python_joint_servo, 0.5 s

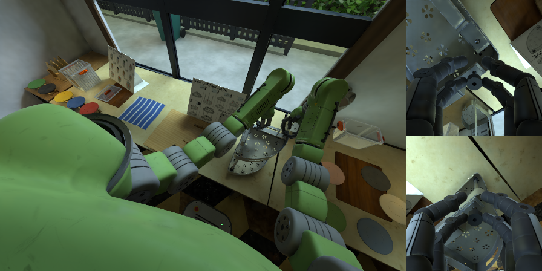R joints -1 31 38 49 110 159 -117, 628 -186 337, 0 0 -100, -66 -75 0, 19, tips 19 -17 147, 18 17 147, -18 18 147, -18 -17 146. L joints -23 35 36 43 118 151 10, 599 -27 338, 0 0 -100, 66 75 0, 19, tips 18 17 146, 18 -17 146, -18 -17 146, -18 18 147. Torso joints 831. Base. Camera 97 30 903, 47 24 -85, 45 -89 0
right.servo_j([-0.023, 0.533, 0.662, 0.847, 1.927, 2.771, -2.038])
right.gripper.move(0.019)
right.move_thumb(0.019, -0.017, 0.147)
right.move_index(0.018, 0.017, 0.147)
right.move_middle(-0.018, 0.018, 0.147)
right.move_ring(-0.018, -0.017, 0.146)
left.servo_j([-0.410, 0.615, 0.631, 0.743, 2.054, 2.627, 0.173])
left.gripper.move(0.019)
left.move_thumb(0.018, 0.017, 0.146)
left.move_index(0.018, -0.017, 0.146)
left.move_middle(-0.018, -0.017, 0.146)
left.move_ring(-0.018, 0.018, 0.147)
torso.move(0.831)
base.move(0.000, 0.000, 0.000)

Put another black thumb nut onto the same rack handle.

right.servo_j([-0.024, 0.526, 0.614, 0.871, 2.007, 2.682, -1.959])
right.move_index(0.018, 0.018, 0.147)
right.move_middle(-0.018, 0.008, 0.144)
right.move_ring(-0.018, -0.008, 0.144)
left.servo_j([-0.410, 0.614, 0.565, 0.785, 2.105, 2.565, 0.223])
left.move_thumb(0.018, 0.017, 0.147)
left.move_index(0.018, -0.018, 0.146)
left.move_middle(-0.018, -0.010, 0.144)
left.move_ring(-0.018, 0.010, 0.145)
torso.move(0.833)
